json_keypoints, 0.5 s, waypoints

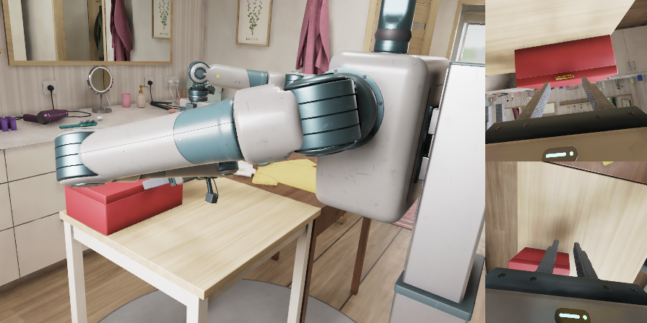R 706 -184 176, -1 0 -100, -100 -3 1, 36. L 622 66 139, 89 1 -45, -1 100 -1, 76. Base. Camera -161 769 534, 55 -78 -30, -80 -59 7
{"right": {"points": [706.8, -183.6, 296.2, 734.1, -183.1, 176.1, 678.2, -185.0, 176.4]}, "left": {"points": [515.1, 65.2, 192.7, 622.0, 113.8, 138.7, 622.8, 17.9, 139.3]}, "base": [0.0, 0.0, 0.000]}

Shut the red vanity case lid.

{"right": {"points": [706.6, -183.4, 296.4, 734.1, -182.8, 176.3, 678.2, -184.7, 176.5]}, "left": {"points": [453.2, 108.1, 263.2, 552.4, 159.1, 197.0, 554.5, 60.3, 197.7]}, "base": [-0.2, 0.0, 0.000]}
